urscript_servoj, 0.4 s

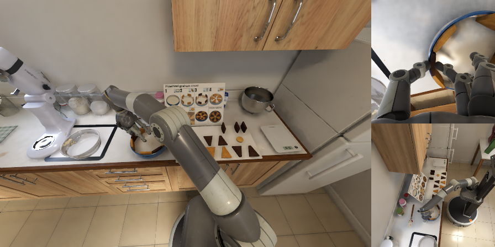R joints -51 53 13 53 -38 92 130, 446 594 68, -2 -4 -100, -9 -99 4, 8, tips 0 -18 176, 30 95 176, 0 14 178, -30 94 176. Torso joints 740. Base. Head 11 47. Camera 18 172 695, 67 13 -73, 18 -98 0
servoj([-0.8947, 0.9288, 0.2239, 0.9313, -0.6680, 1.6040, 2.2692])
rq_move(241)
set_thumb([0.000, -0.018, 0.176])
set_index([0.030, 0.095, 0.176])
set_middle([0.000, 0.014, 0.178])
set_ring([-0.030, 0.094, 0.176])
set_torso([0.740])
set_base([0.000, 0.000, 0.0000])
set_head([0.1860, 0.8221])

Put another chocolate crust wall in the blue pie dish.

servoj([-0.8942, 0.9349, 0.2241, 0.9373, -0.6628, 1.5872, 2.2769])
rq_move(238)
set_thumb([0.000, -0.020, 0.175])
set_middle([0.000, 0.015, 0.178])
set_base([0.000, 0.000, 0.0005])
set_head([0.1845, 0.8215])
